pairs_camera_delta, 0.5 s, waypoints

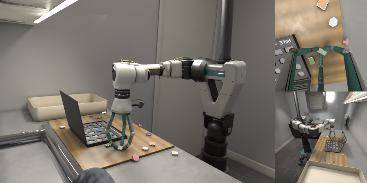R -68 222 813, -4 98 18, -16 17 -97, 18, tips 0 -15 198, 14 7 198, -14 7 198. Base. Camera 1228, 4 -98 -18

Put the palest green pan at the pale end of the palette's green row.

position x=-2 y=-15 z=+9 rotation rx=+0.1 ry=-3.9 rz=-0.8 grip=-15 thumb thumb_x=+0 thumb_y=+4 thumb_z=-1 index index_x=-8 index_y=-4 index_z=-2 middle middle_x=+8 middle_y=-3 middle_z=-2 | base forward=+0 left=+0 turn_left=+0.0
